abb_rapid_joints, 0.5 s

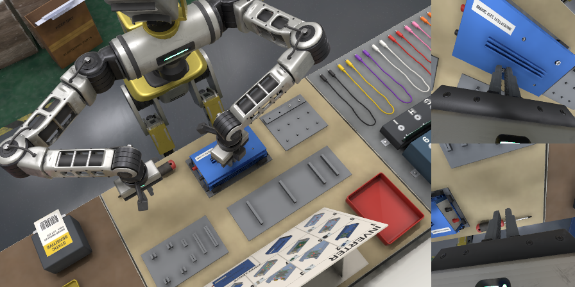R joints 91 64 -84 122 -86 96 -125, 368 -250 120, 0 0 -100, 5 -100 0, 11. L joints 107 15 -112 104 -77 70 103, 381 12 72, 0 0 -100, -34 94 0, 8. Torso joints 341. Base. Camera 835 -209 1155, -43 17 -89, 48 87 -7
T_ROB_R: MoveAbsJ [90.7,64.2,-83.7,121.5,-86.1,95.7,-125.1], vmax, fine, tool0;
T_ROB_R: g_MoveTo 10.8;
T_ROB_L: MoveAbsJ [107.4,14.8,-111.6,103.8,-76.6,70.0,103.4], vmax, fine, tool0;
T_ROB_L: g_MoveTo 7.8;
Set_torso [340.9];
Set_base [0.0,0.0,0.0];

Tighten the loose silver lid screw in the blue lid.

T_ROB_R: MoveAbsJ [90.8,64.1,-83.7,121.6,-86.0,95.7,-125.0], vmax, fine, tool0;
T_ROB_L: MoveAbsJ [103.8,16.7,-107.6,104.4,-79.9,73.5,40.9], vmax, fine, tool0;
T_ROB_L: g_MoveTo 0.0;
